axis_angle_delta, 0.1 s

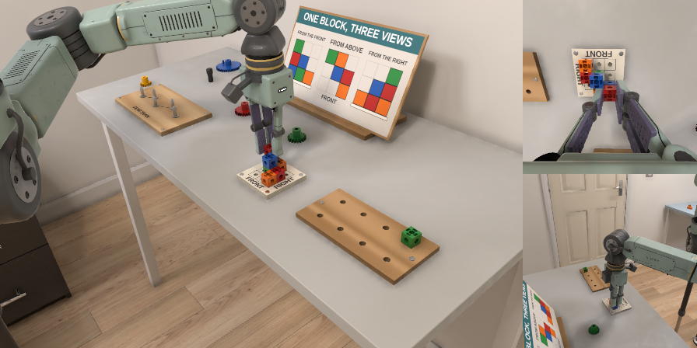R 657 120 57, 0 0 -100, -23 97 0, 19. Camera 369 -553 475, 30 78 -55, 91 -41 -8

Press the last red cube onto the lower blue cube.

position: 0.0 0.0 -1.3; rotation: -0.46 0.89 -0.02 0.1; gripper: 0.0
